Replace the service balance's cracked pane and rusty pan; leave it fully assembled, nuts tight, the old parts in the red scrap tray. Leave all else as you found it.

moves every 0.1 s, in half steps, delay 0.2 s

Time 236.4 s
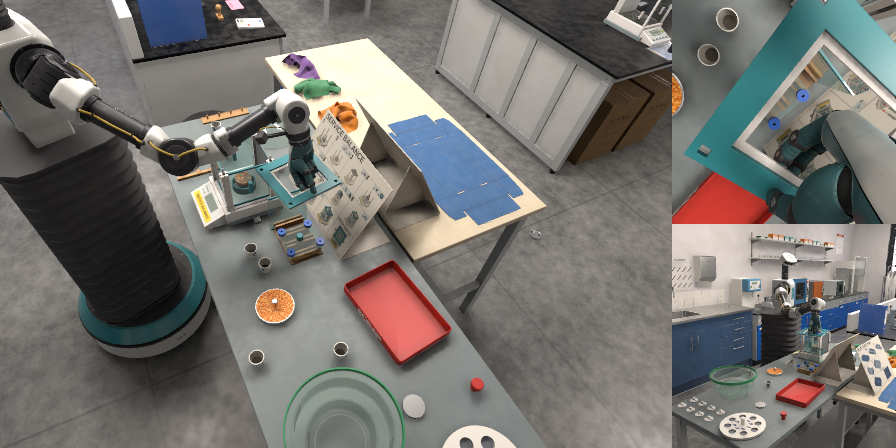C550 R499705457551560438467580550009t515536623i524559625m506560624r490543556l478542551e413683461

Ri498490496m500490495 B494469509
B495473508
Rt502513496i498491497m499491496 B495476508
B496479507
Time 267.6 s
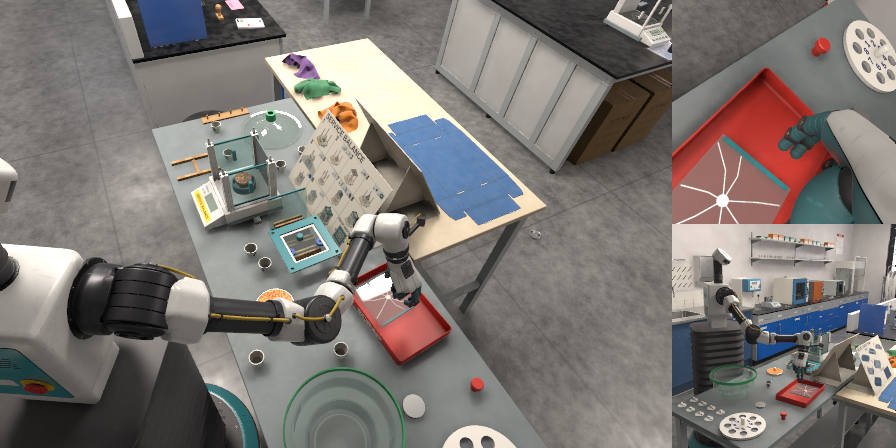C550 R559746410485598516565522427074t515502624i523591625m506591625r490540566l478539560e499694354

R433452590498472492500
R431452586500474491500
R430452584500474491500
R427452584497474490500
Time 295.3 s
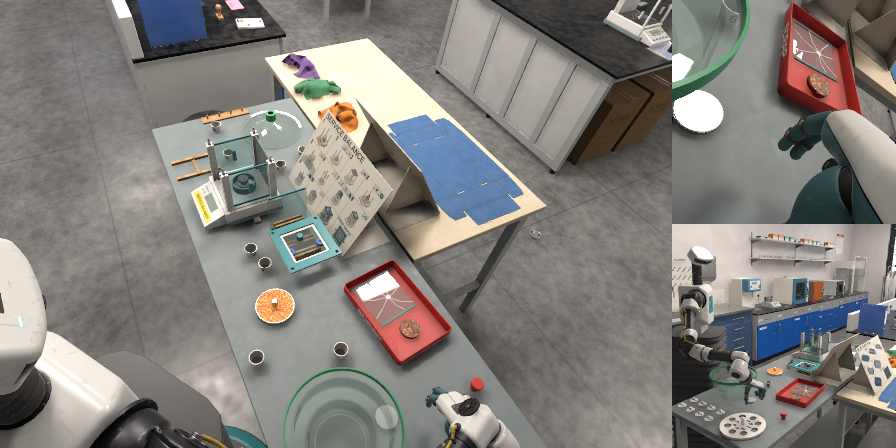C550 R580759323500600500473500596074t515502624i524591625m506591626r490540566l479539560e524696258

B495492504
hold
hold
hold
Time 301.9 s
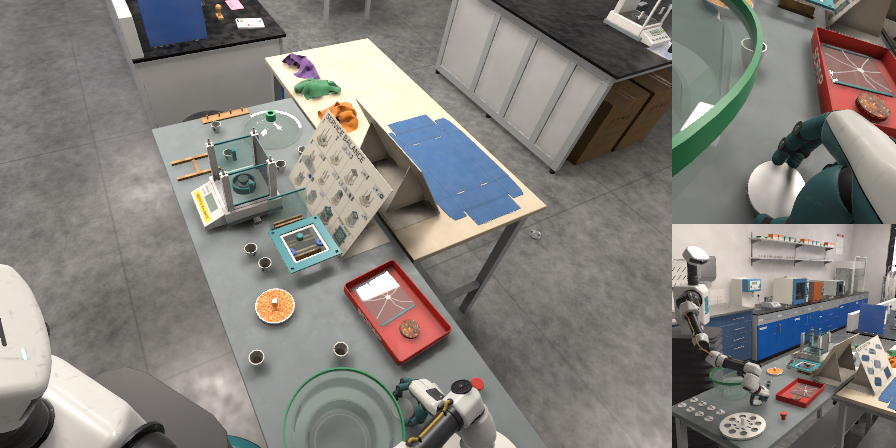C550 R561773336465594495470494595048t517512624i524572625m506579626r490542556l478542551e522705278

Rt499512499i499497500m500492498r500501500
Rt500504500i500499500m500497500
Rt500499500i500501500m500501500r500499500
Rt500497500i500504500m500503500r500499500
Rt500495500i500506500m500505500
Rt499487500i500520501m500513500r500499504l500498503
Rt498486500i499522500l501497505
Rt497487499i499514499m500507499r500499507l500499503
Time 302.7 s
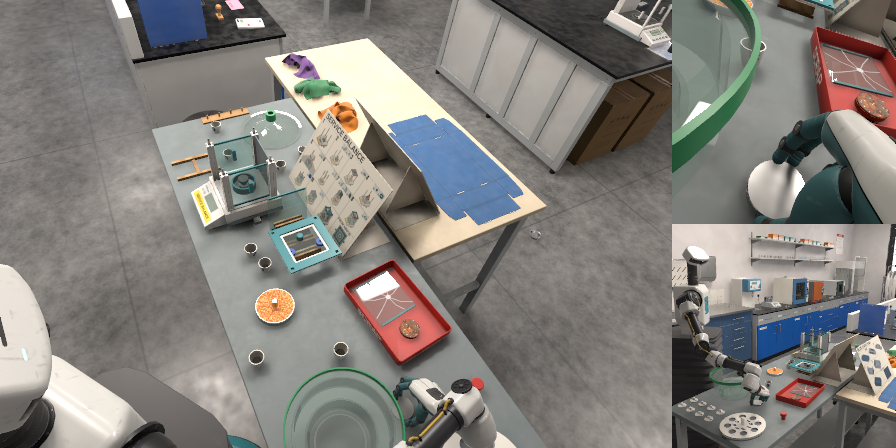C550 R561773336466594495470494595053t517510624i524575625m506582626r490542556l478542551e522705279

Rt496491499i499502500m500501500l501498503
Rt496495499i500497501m500499500r500500504l501499503
Rt496498499i500497500
Rt497504500r500500502l500500503
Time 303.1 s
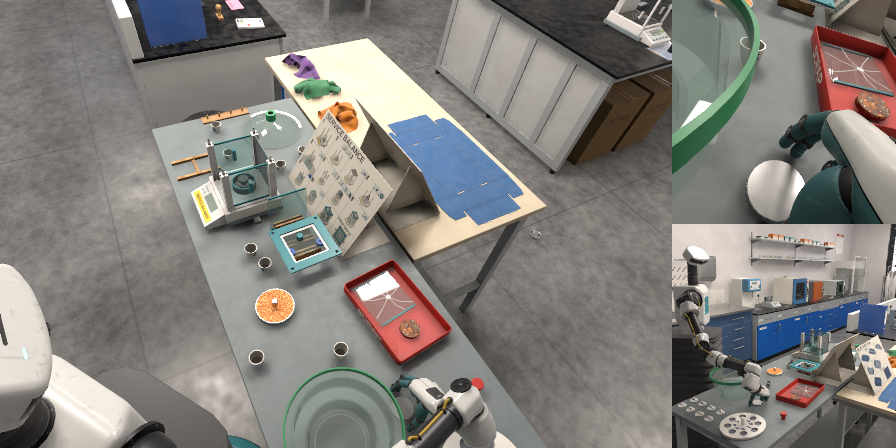C550 R561773336466594495470494595082t517497624i524594625m507593625r490540563l478540555e522705279

Rt499505501i500501500
Rt499510502i500498501m500496500
Rt499515502i500494501m500493500r500500497l500501498
Rt499519501i500492500m500492499l501500497
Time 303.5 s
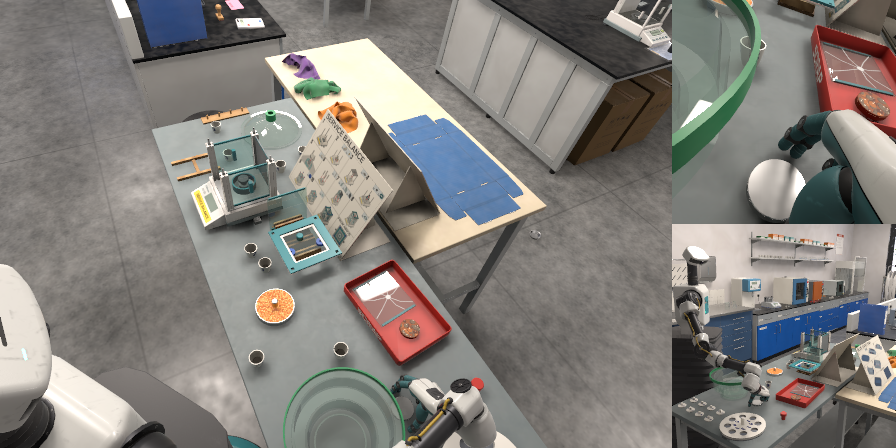C550 R561773336466594494470495595081t516496624i524592625m507592626r490540566l479539559e522705279

R496498500l501501497
R496490500502500499500t498499499i500505499m500506500r500500502l500500502
R496480500503500494500t497492499
R495472498505500484500l500500502
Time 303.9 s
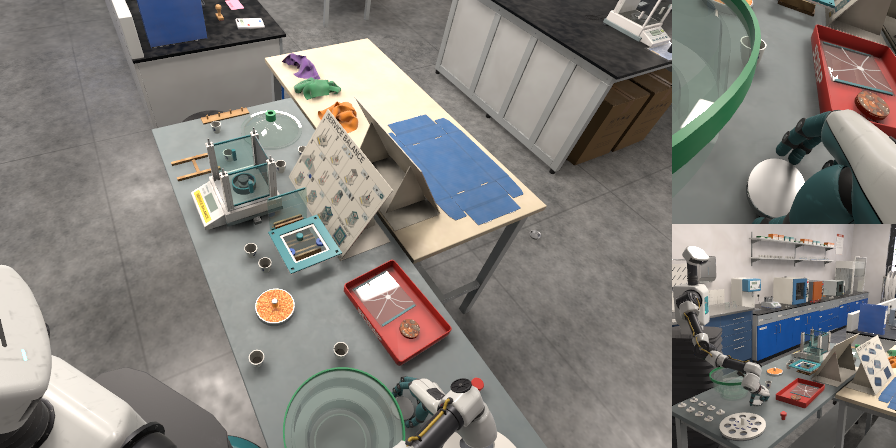C550 R561773336466594494470495595058t517511625i523584626m507584625r490540563l479539556e522705278

R492470498504498475500t500496499i500502500r500500501l500500501
R491474496504498470500
R492478498505500468500t501500500
R493480499505500468500
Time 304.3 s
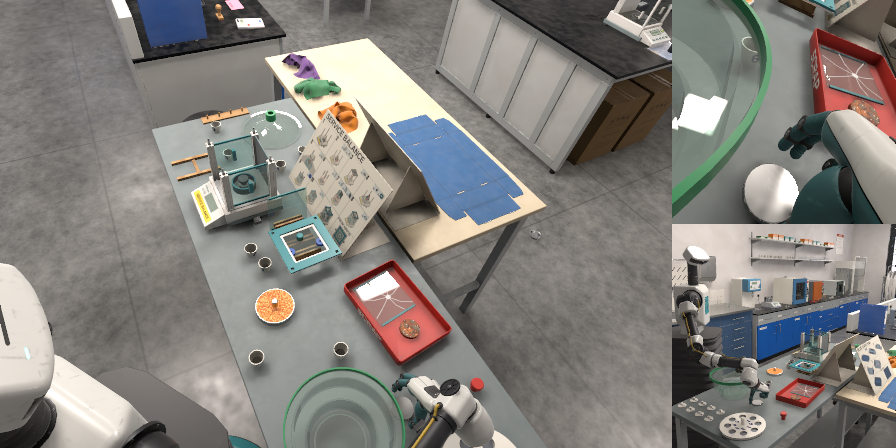C550 R561768336478597496468496595075t515502624i524591625m507591625r490540566l479539559e521707269

R491482500506498469500
R494486501503498480500t500501500
hold
hold
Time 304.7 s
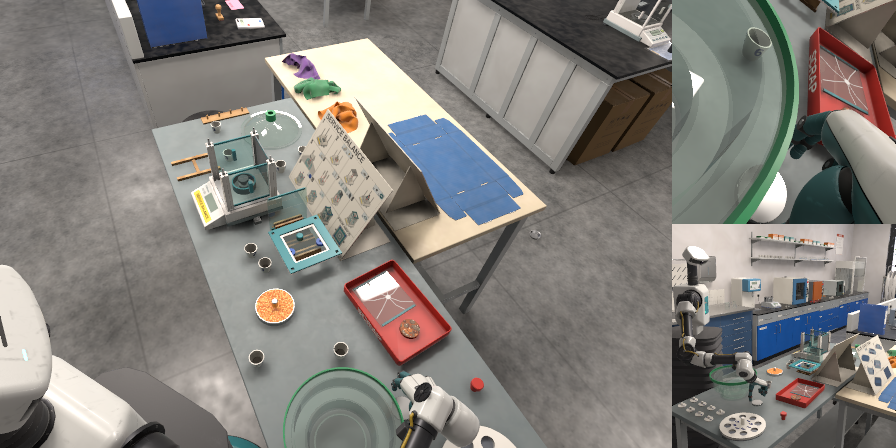C550 R561765336499600500467500595075t515502624i524591625m507591625r490540566l479539559e518709257

hold
hold
hold
R498498501
hold
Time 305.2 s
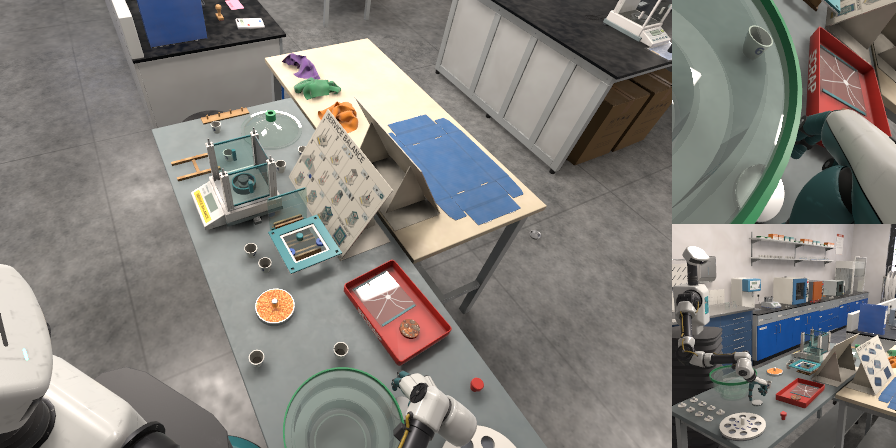C550 R561765336500600500467500595074t515503624i524591625m507591625r490540566l479539559e518709256

hold
hold
R496520502
R496540502502502499500
R495546503
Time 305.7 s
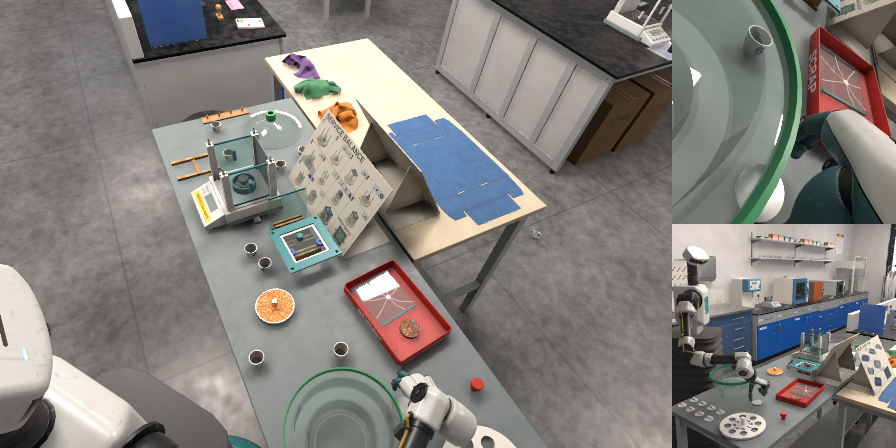C550 R561766336500600500467500595074t515503624i524591625m507591625r490540566l479539559e517709257

R496532502
R497516499
hold
hold
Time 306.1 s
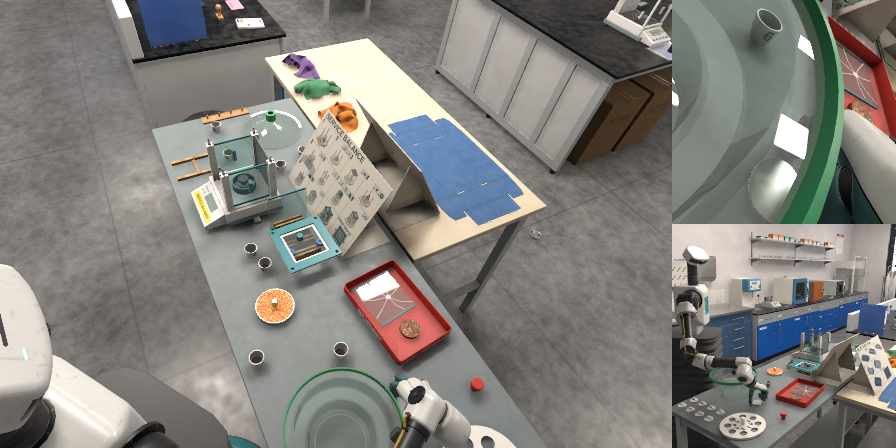C550 R560773337500600501468499595074t515502624i524591625m507591625r490540566l479539559e515712259

Rt500506500i500494500m500495500
hold
Ri500494500
Rt500506500i500494500m500495500
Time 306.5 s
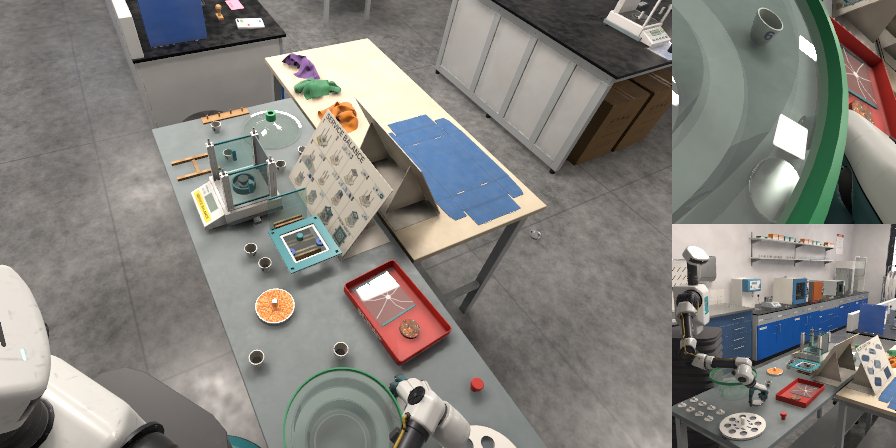C550 R560773336500600501468499595070t515504624i524588625m507590625r490540566l479539559e515712259

Rt500506500i500495500m500495500
Rt500506500i500495500m500495500
Rt500506500i500495500m500495500
Rt500506500i500495500m500495500
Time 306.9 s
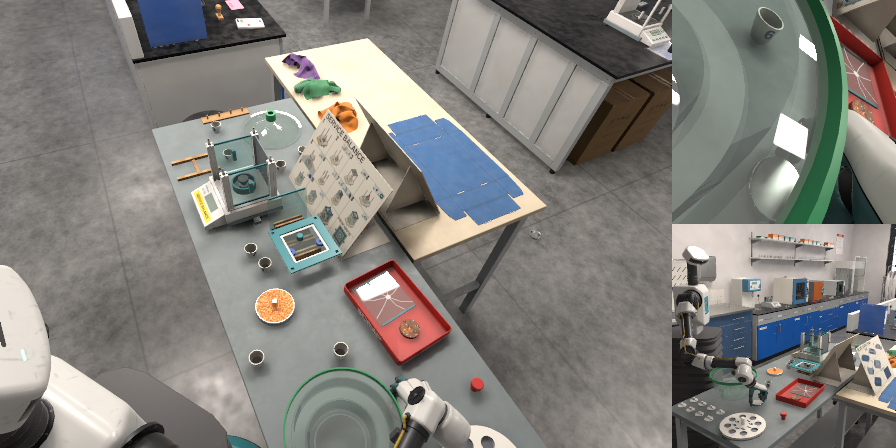C550 R560773336500600501468500595061t515507624i523581625m506585625r490540566l479539559e515712259

Rt500506500i500495500
Rt500501500i500501500m500496500
Ri500501500m500496500
Rm500496500
Rm500496500
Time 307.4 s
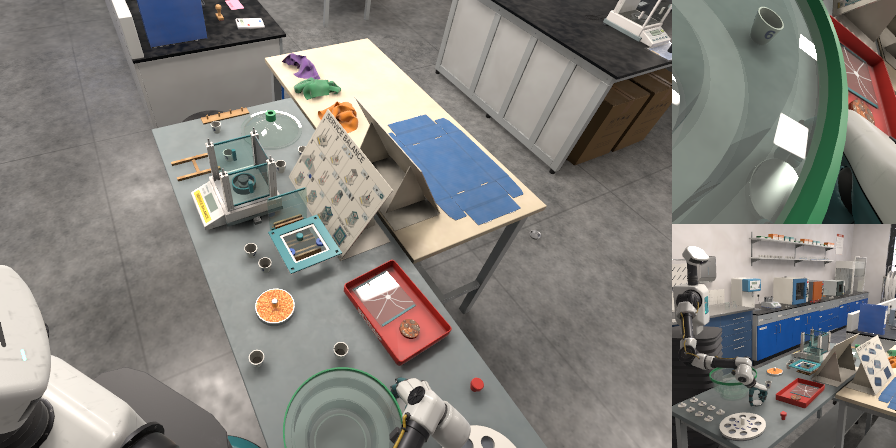C550 R560773336500600500468500595055t515509624i524578625m506579625r490540566l479539559e515712259

Rt500507500i500498500m500499500
Rt501516499i500494499m500496499r500500498l500500498
Rt501524497i499490498m500492498r500500497l501500497
Rt501524498i499489499m500491498
Rt502524497i499488499m499489498r500500497l501501497
Rr500500497
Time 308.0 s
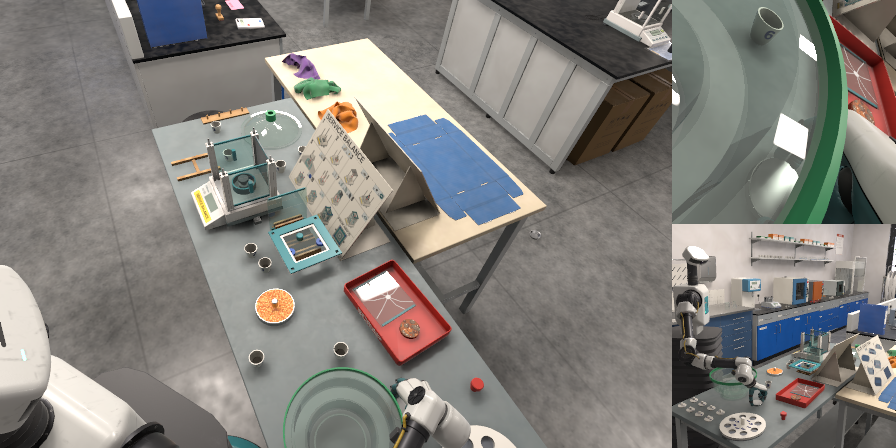C550 R560773336500600501468500595051t515511624i524577625m507577625r490540564l479539557e515712259

Ri499488498l500500498
Rr500500497l500500498
hold
R498492501r499501497l500501498
R498472501
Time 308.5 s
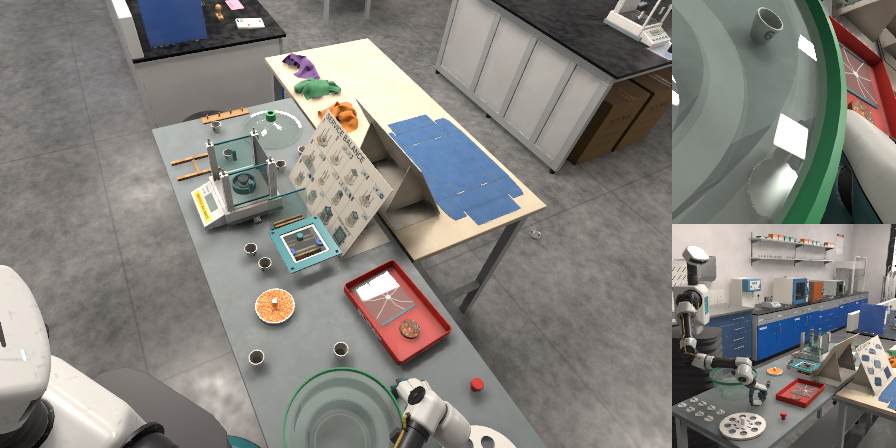C550 R560773336500600501468499595051t515511624i524577625m506576625r491540560l479540554e515712259

R499450503
R499438503498504501500r500501499l500501499
R506430511495518503500
R516420525489538504500
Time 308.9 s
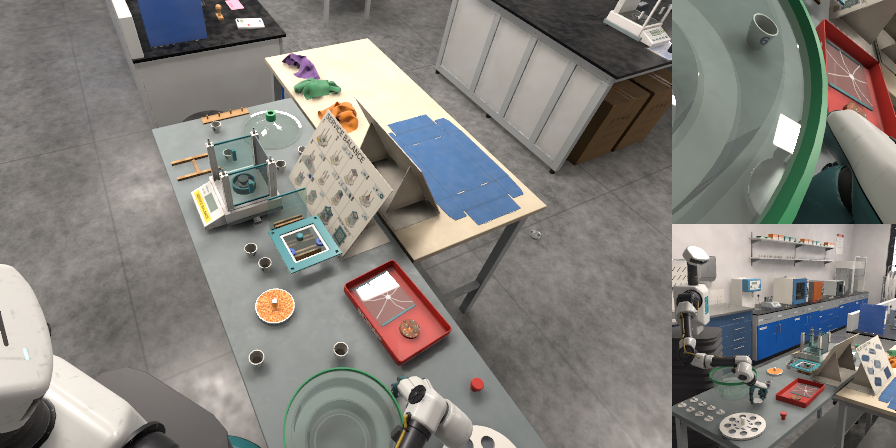C550 R561769337500600501468500595051t515511624i524577625m506576625r490541557l479541552e516710257

R521416541488556502500r500501499
R516418550490564499500
R510424551495566496500
R507426549500566496500
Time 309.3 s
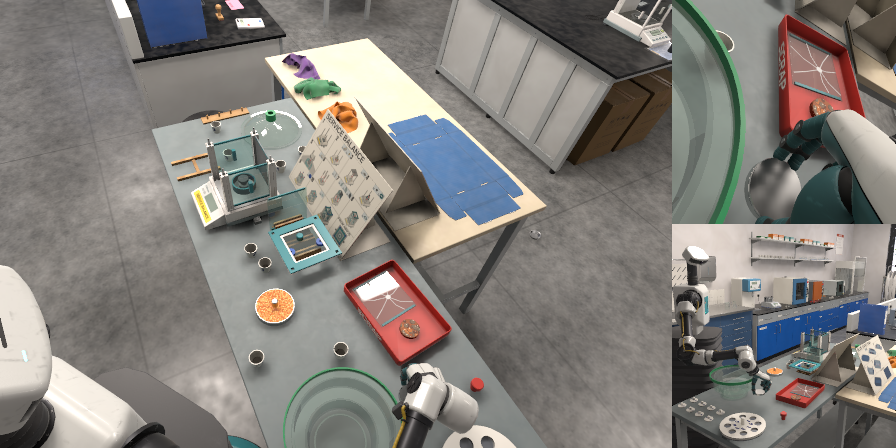C550 R563755340498600495490505599051t515511624i524577625m506576625r490542557l478542551e519708258

R503430546502566495500
R500432546502566495500
R497432545503566496500
R497434540504566498500
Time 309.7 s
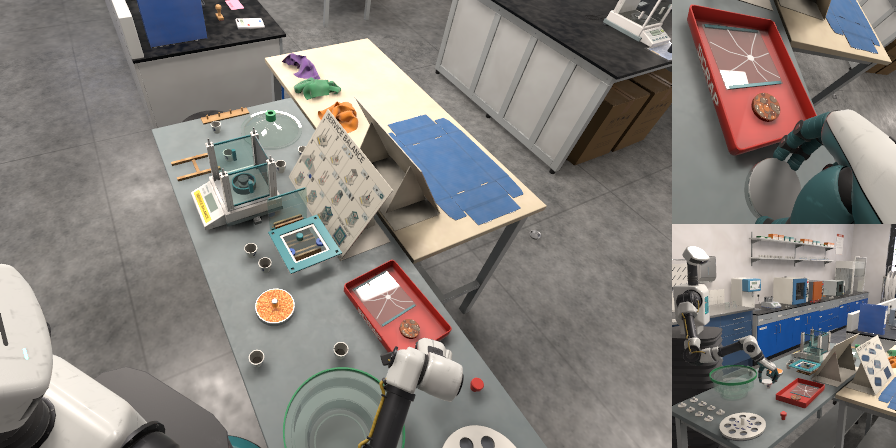C550 R565741350498600494533506594051t515511624i524577625m506576625r490542556l478542551e515713267

R495438537502566499500
R492438534502566499500
R490438535502564499500
R487436535501564497500
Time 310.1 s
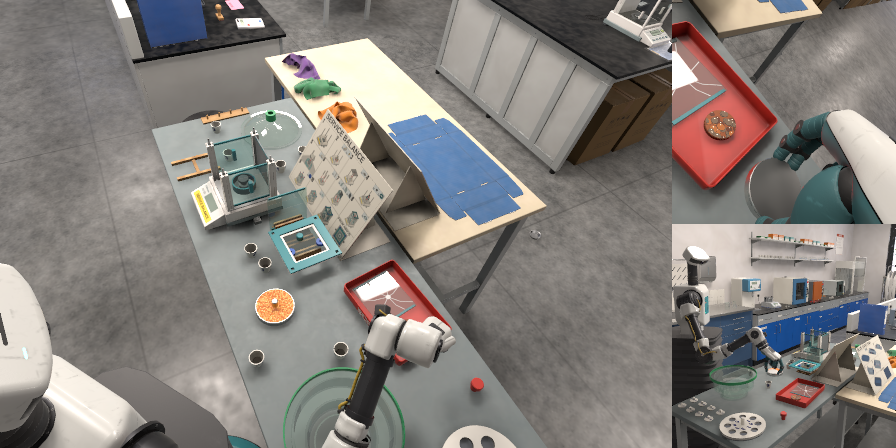C550 R565727359497600498575503566050t515511624i524577625m506576625r490542556l478542551e505716290

R487434535499566498500
R485434536499566498500
R487436535498564496500
R488442532498558496500
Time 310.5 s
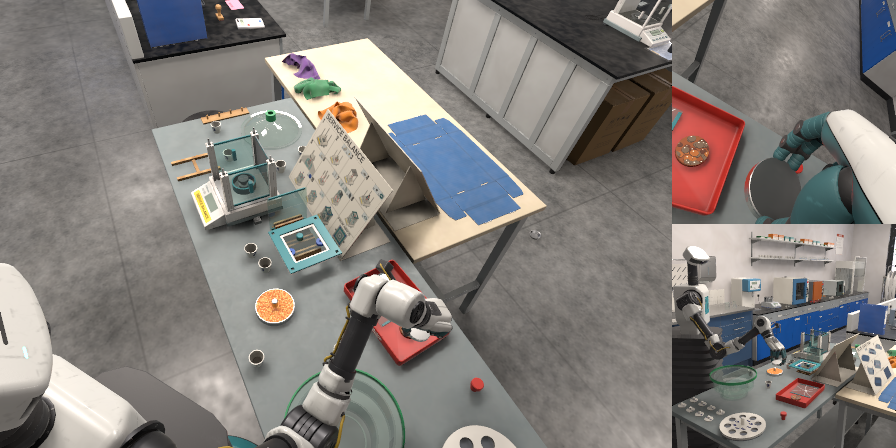C550 R564717365498600501594502533050t515511624i524577625m506576625r490542556l478542551e499713305

R489456522498544496500t501524496i498488498m501490497r500501499
R492474511
hold
R496496497500500500500
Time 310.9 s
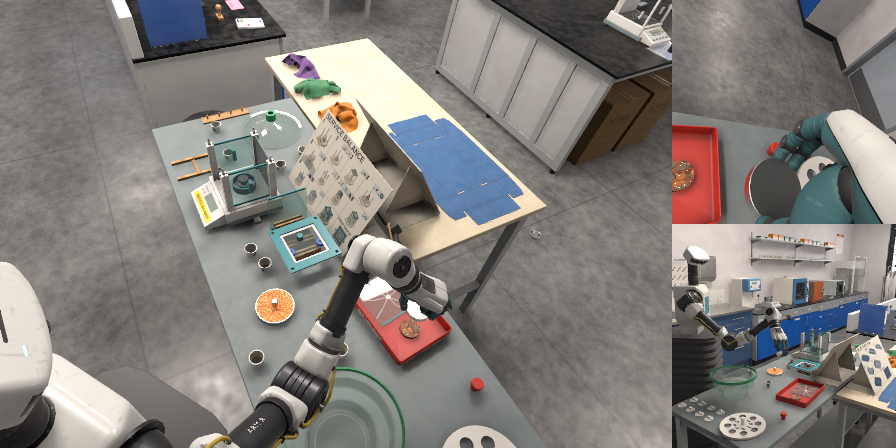C550 R562706371500600501600500494051t515511624i524577625m506577625r490543556l478542551e495703322

hold
R497496499
B502503501
B505509503
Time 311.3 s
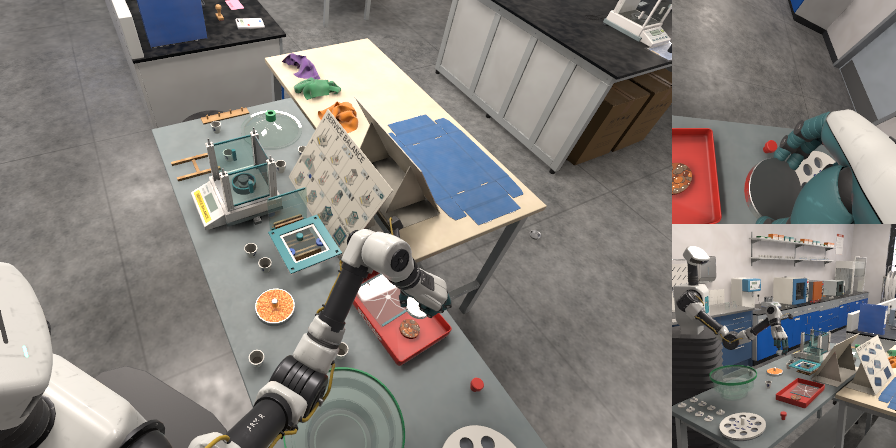C550 R562705371500600501600500491051t515511624i523577625m507577625r490543556l478542551e494702323

B508517505
B511524507
B515531508
B518537510
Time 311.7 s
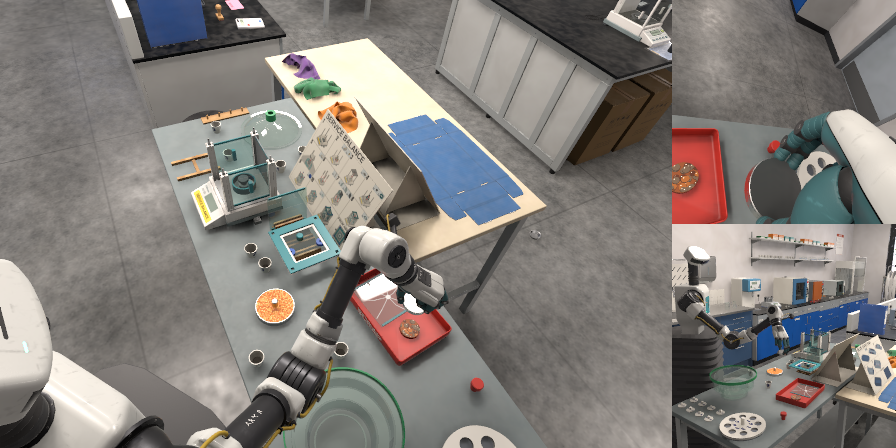C550 R559705375500600501600500492051t515511624i523577625m507577625r490543556l478542551e492702327

B521542512
B523547514
B525552515
B527557516
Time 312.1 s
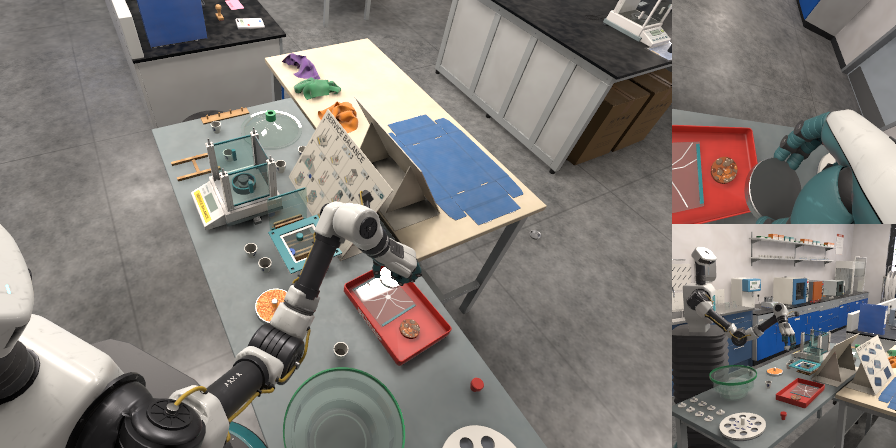C550 R546705393500600501600500495051t515511624i523577625m507577625r490543556l478542551e480702342

B529560517
B531564519
B531565519
B531566519
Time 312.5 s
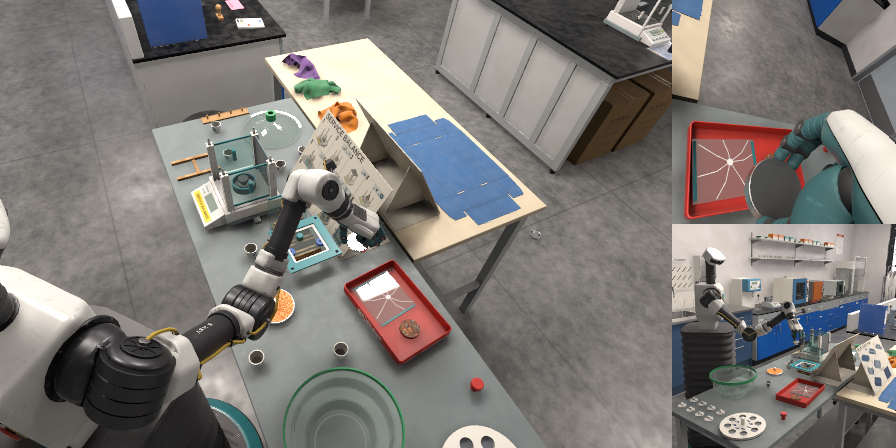C550 R526705419500600501600500499051t515511624i523577625m507577625r490543556l478542551e462702366

B531566519
B531566519
B531565519
B531564518
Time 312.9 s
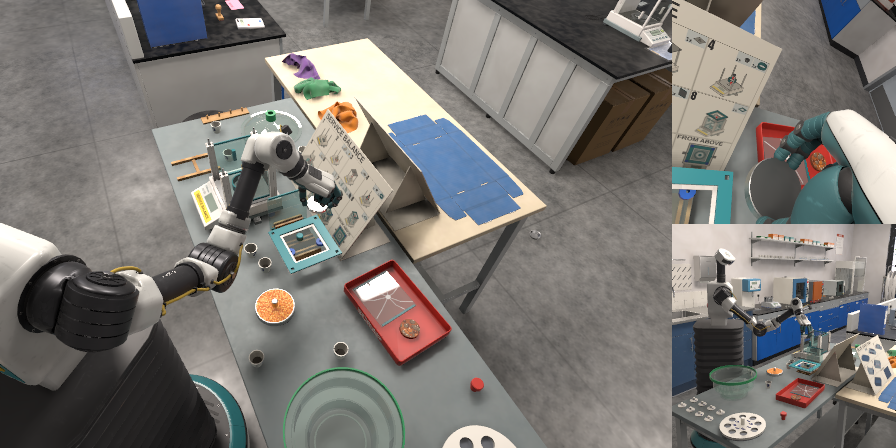C550 R499705450500600501600500505051t515511624i523577625m507577625r490543556l478542551e439702392

B530562518
B528558517
B526554516
B524549514
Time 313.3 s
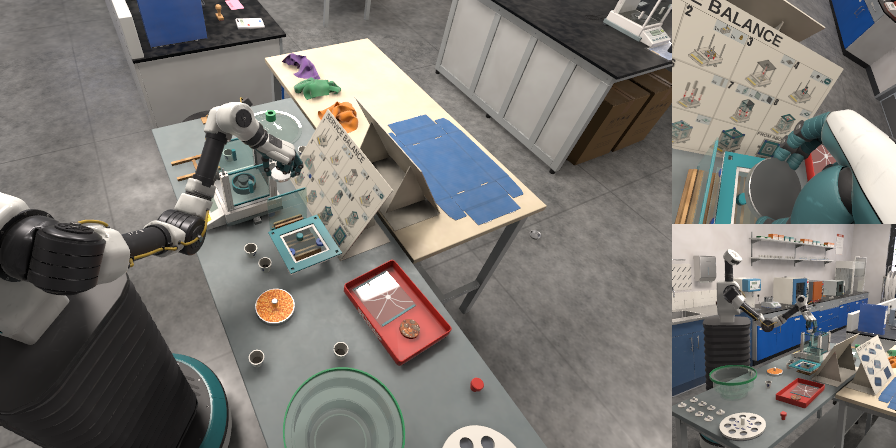C550 R472705478500600501599500510051t515511624i523577625m507577625r490543556l478542551e416702417

B521543512
B518537511
B515532509
B512526507
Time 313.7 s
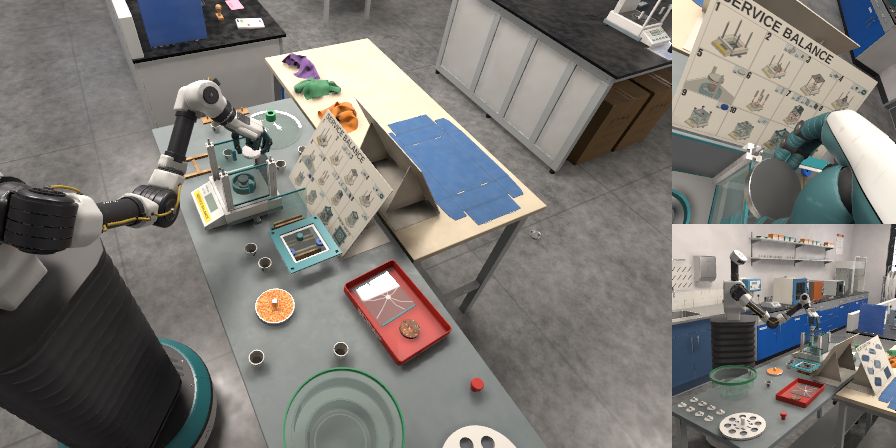C550 R450705499500600500599500515051t515511624i523577625m507577625r490543556l478542551e397702435

B510519505
B506512504
hold
hold
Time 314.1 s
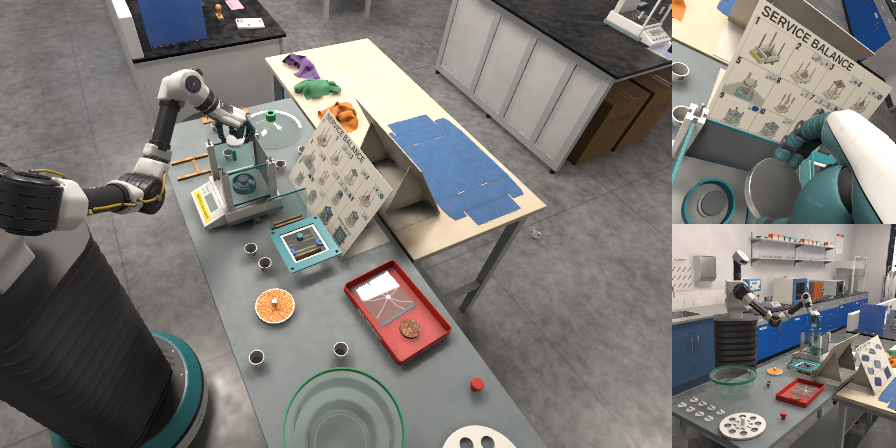C550 R437705510500600501599500517051t515511624i523577625m507577625r490543556l478542551e385702446

hold
R508516498 B500500500
R512534505
R510552506
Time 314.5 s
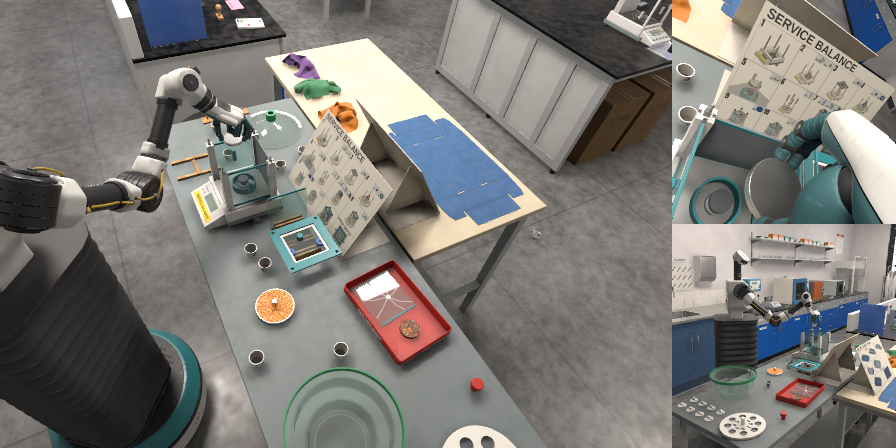C550 R437705510500600501599500517051t515511624i523577625m507577625r490543556l478542551e384702446

R508558502
R504566498
R500570496
R498572496500500500500
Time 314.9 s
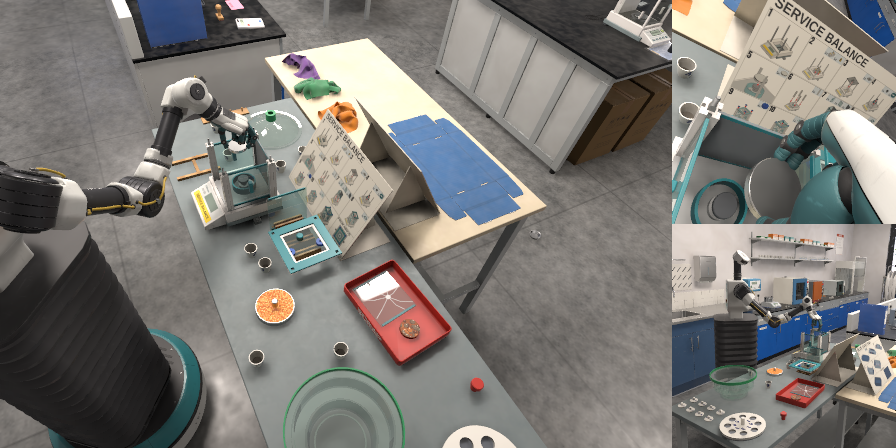C550 R439715511500600500598500517051t515511624i523577625m507577625r490543556l478542551e385705443

R496574497
R496574500
R496570500
R497546499
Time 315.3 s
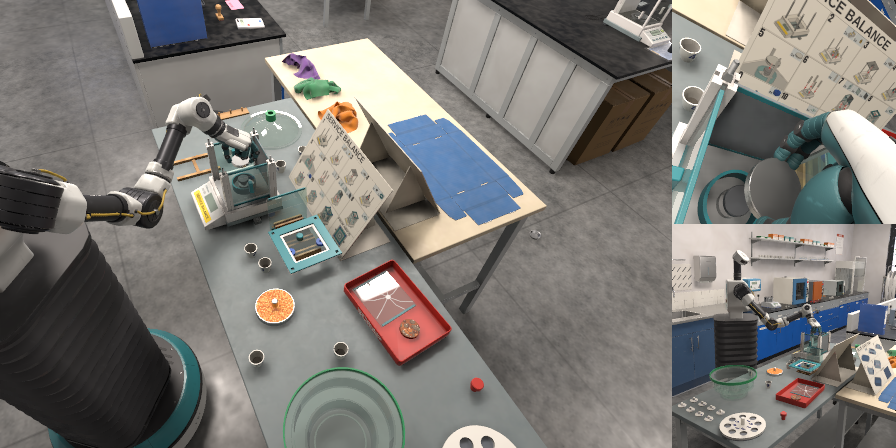C550 R439729511500600500599500517051t515511624i523577625m507577625r490543556l478542551e384710438

R499516498
Rt503524496m499489497
hold
hold
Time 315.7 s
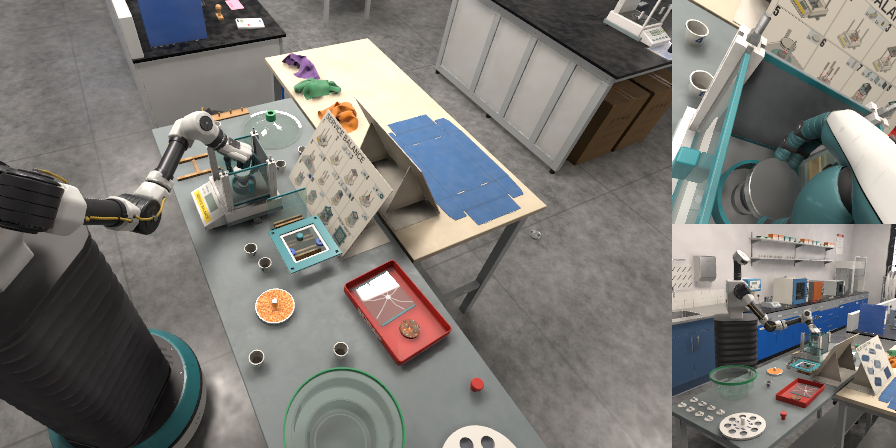C550 R439740511500600500598500517051t515511624i523577625m507577625r490543556l478542551e383712435

hold
hold
R496494497t501524496
hold
R496494497
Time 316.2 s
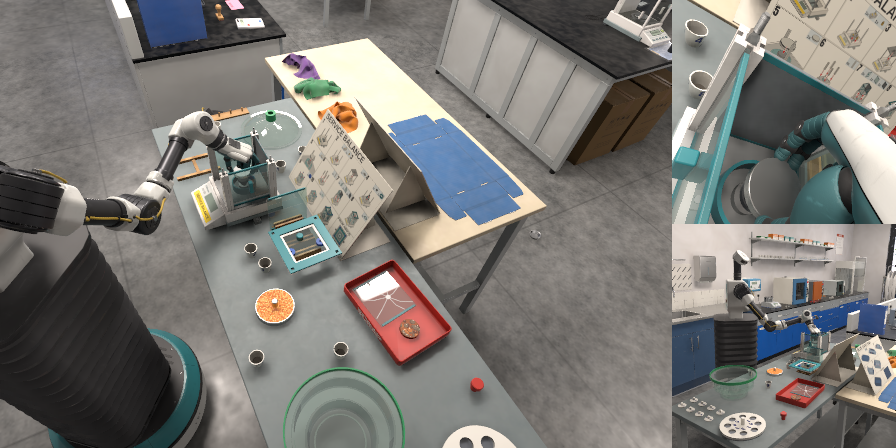C550 R439740511500600500598500517050t516511624i523577625m506576625r490543556l478542551e383712435

hold
Rt500523496
hold
R499506498
R500522500
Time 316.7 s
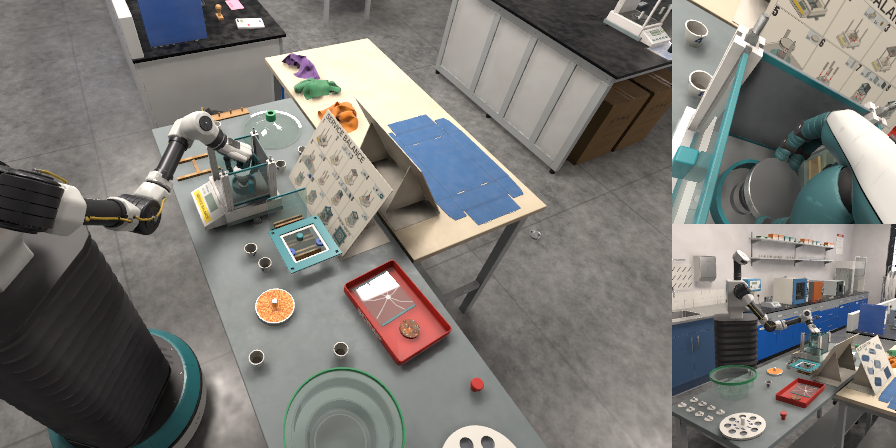C550 R439739511500600500598500517050t515511624i523577625m506576625r490543556l478542551e383712435

R500534500
R498532501
R497524499
R497518499499500498500
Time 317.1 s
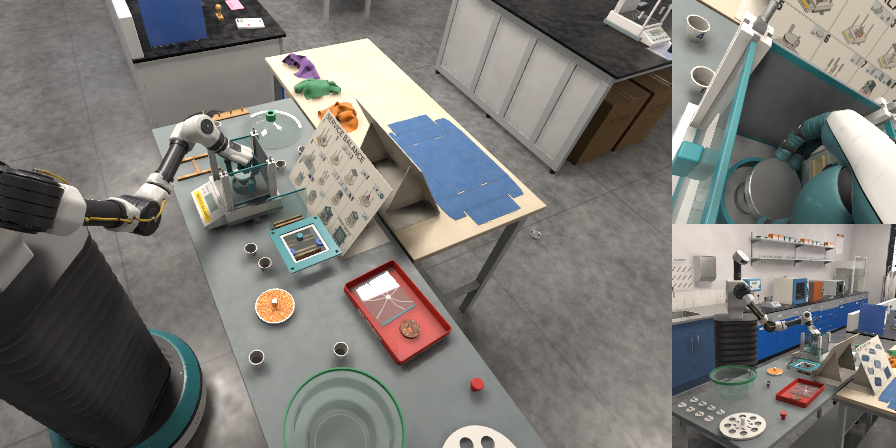C550 R440743511500600500598500517051t515511624i523577625m506577625r490543556l478542551e383713435

R497512499
hold
hold
hold
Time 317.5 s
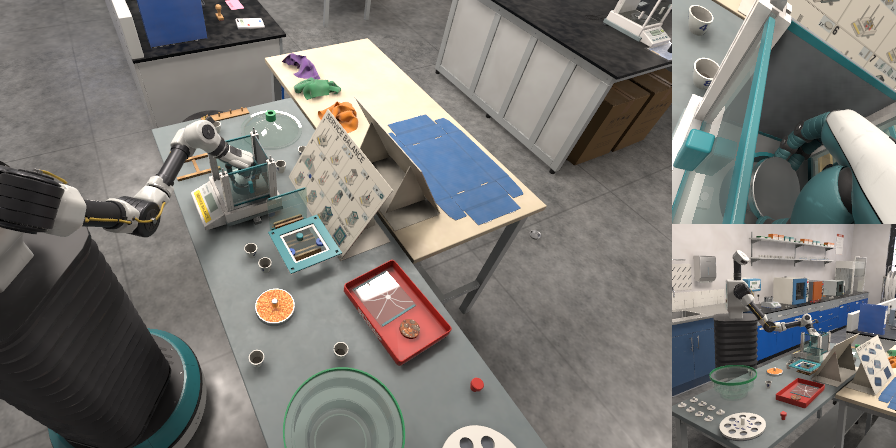C550 R439748512500600500598500517050t515511624i523576625m506577625r490543556l478542551e383713434

Rt501518498i500492499m500492498
Rt500506500i500497500m500497500
Rt500499500i500501500m500501500
Rt500497500i499503500m500503500
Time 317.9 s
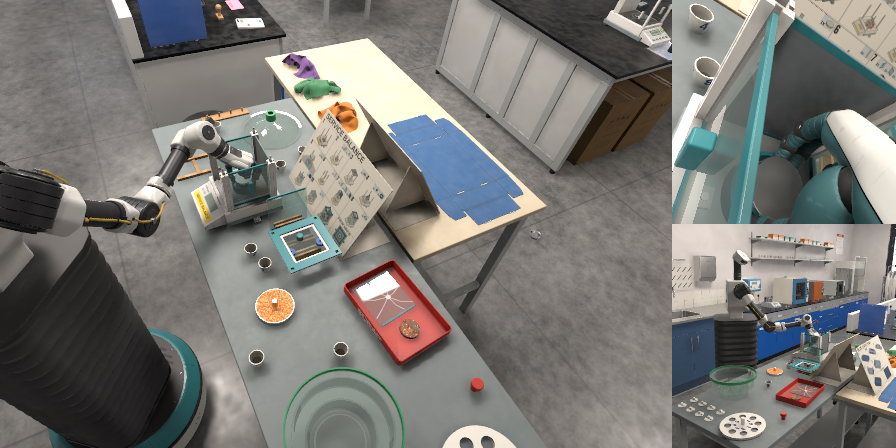C550 R439748512500600500599500517050t515512624i523576625m506576625r490543556l478542551e383713434

Rt500496500i499505500m500505500
Rt500493500i500511500m500511500r500498504l500499502
Rt500497500i501508500m500508500l500498505
Rt501500500r500498507l500499504
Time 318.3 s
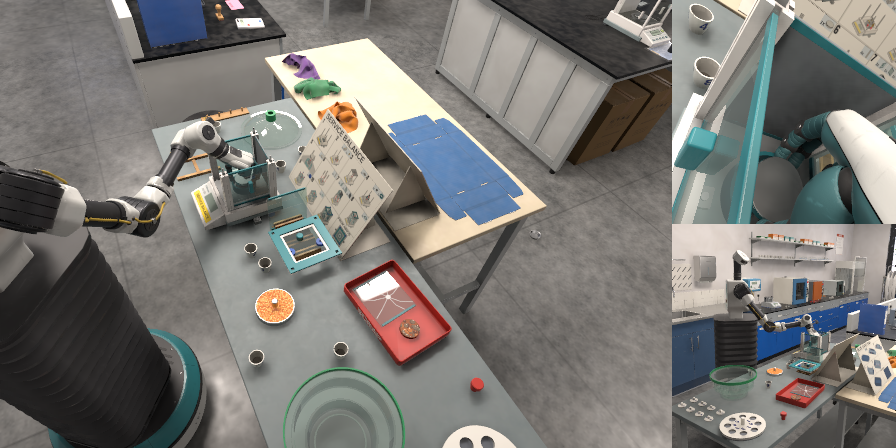C550 R440748512500600500599500517056t514508624i523579625m506579625r490543556l478542551e383713434

hold
Rr500500504l500500502
Rt500501500r500500502
Rr500500502
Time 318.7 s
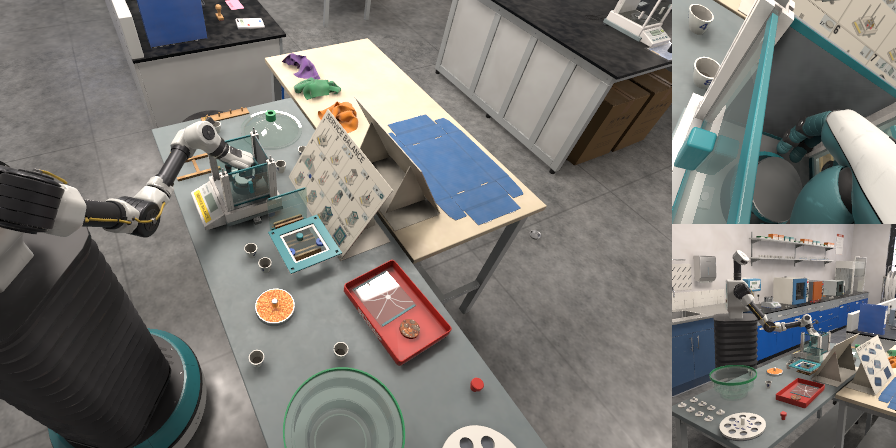C550 R440748512500600500599500517067t515506624i524587625m506587625r490540563l478540556e383713434

Rr500500502l501500502
hold
R496480497t500513500i500488500m501488500l501499502
R496450497
R497422499t500512500i500489500m500488500
R499406498t500501500i500499500m500499500
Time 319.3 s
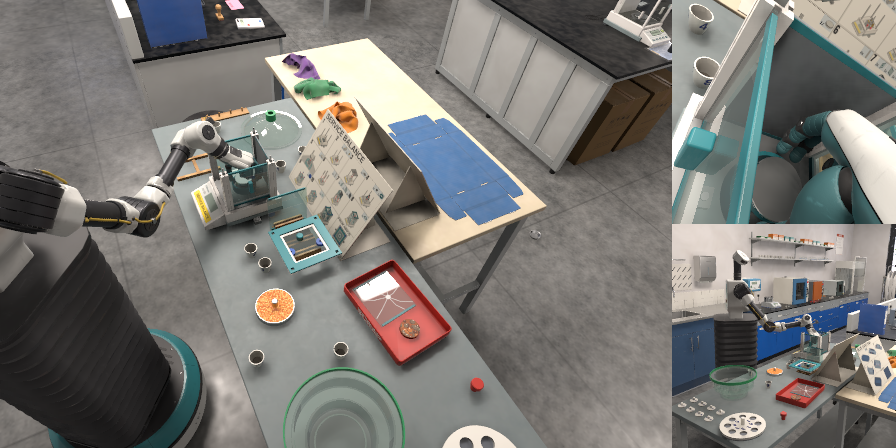C550 R439748511500600500599500517061t515509624i524585626m506585625r490541566l479540559e383713434

R499402498t500506499i499496499m500496499r500500499l500500499
R497398499t500502500i500494500m500495500r500499500l500501500
R497398499t500503500i500495500m500495500l500500501
R497400499t500503500i500497500m500497500r500500501l500500501
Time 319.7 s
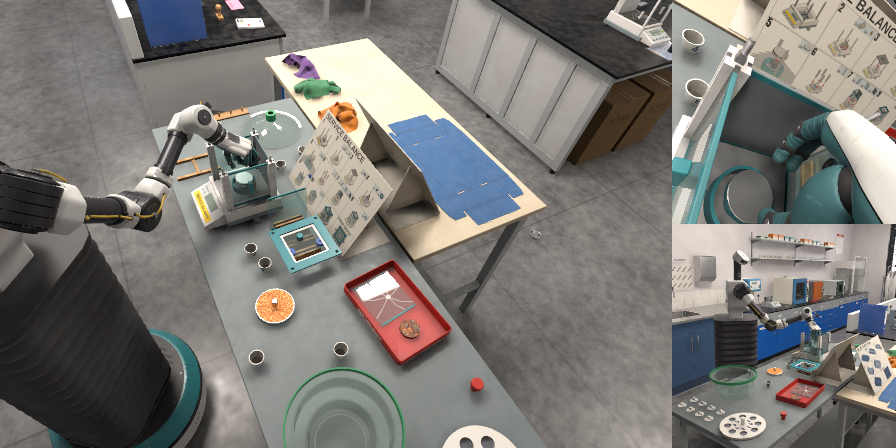C550 R440732511500600500599500517041t515519624i524575625m506575625r490541566l479539559e384711437

R499410498500494500500t500507499i500498499m500497499r500501499l500500499
R504420498501484502500t500502500i500499500m500499500r500501500l500500499
R517444493499466503500t500504500i500497500m500497500r500500499
R534466488500450504500t500498501i500502501m500501501r500500501l500500501
